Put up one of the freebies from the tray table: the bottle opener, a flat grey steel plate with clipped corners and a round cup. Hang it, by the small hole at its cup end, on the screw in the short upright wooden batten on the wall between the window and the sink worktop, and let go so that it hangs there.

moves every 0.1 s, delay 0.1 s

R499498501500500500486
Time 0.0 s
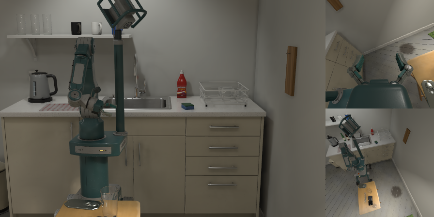C512 R441601705595530494484531406070

R499502500499499501500
R499507499499497504500
R499512498499495506500
R498516496498494508500
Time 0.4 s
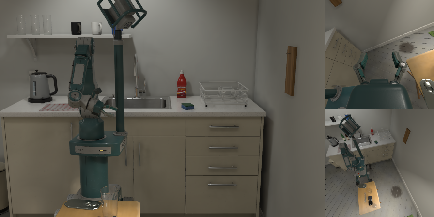C512 R441604704594533496486530406055

R497521495496492510500
R497525494496490512500
R496527493496490513500
R495529493495489513500
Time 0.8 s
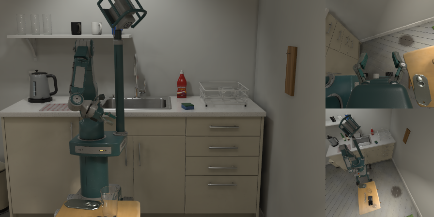C512 R440614701588547506494523403055

R493529493494488513500
R493529492494487513500
R492528491494487513500
R491528491494487512500
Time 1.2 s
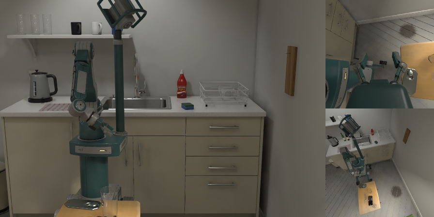C512 R438627698575564516509515402055

R491528490494487512500
R491527490494487511500
R490527490493487511500
R490527489493486511500
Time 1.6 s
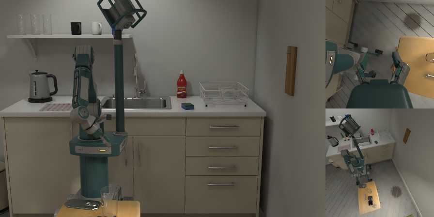C512 R434640693559577523526509404055

R491526488493486510500
R490525487493486510500
R490524487493486510500
R491524486493485509500
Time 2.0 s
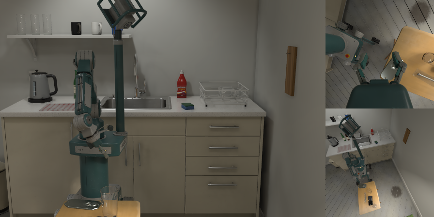C512 R430652687541587526545505411055

R491524486493485509500
R491524486493485509500
R492524485493485508500
R493523484493484507500
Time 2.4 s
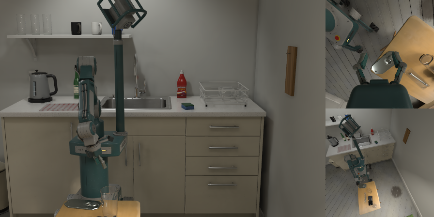C512 R426663680524594524564504423055

R494522484493484507500
R494522484494484508500
R495522483494484507500
R496521483493484506500
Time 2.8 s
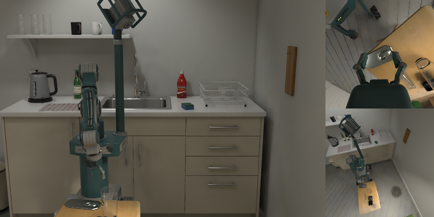C512 R424674673508598520580505440055

R497521483493484506500
R498520484494485506500
R499518485495486505500
R499515487495486505500
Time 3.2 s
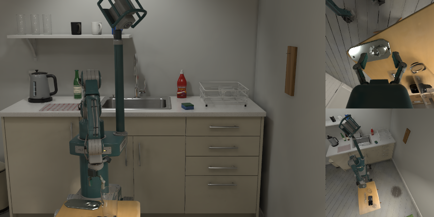C512 R423683665496599511591508460055

R500512489495488504500
R500511491496490503500
R500508493497492502500
R501506494498494502500
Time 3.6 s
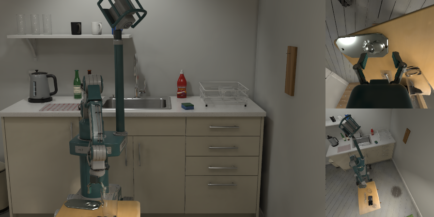C512 R423689660490599505596511476055

R500503496498496501500
hold
R499499501500500500500
hold
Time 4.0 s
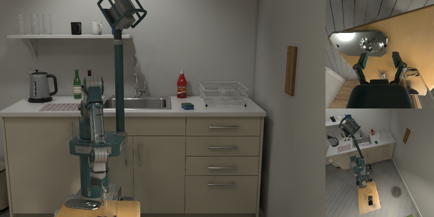C512 R423691659488599502597512480055

hold
R499500501
R498503501
R498507501
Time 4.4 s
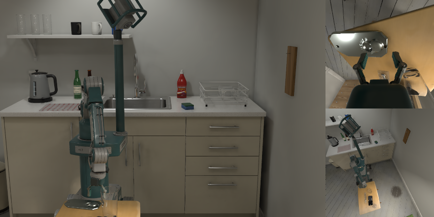C512 R423692659488599503597512480055

R497510501500499500500
R497511501
R498511501
R499510501
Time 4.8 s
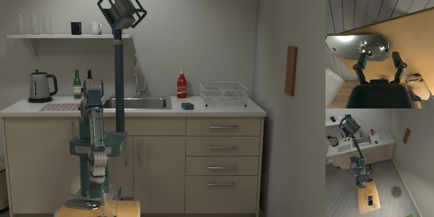C512 R423697659488599503597512481055

R499509501
R499507501
R499505501
R499502501
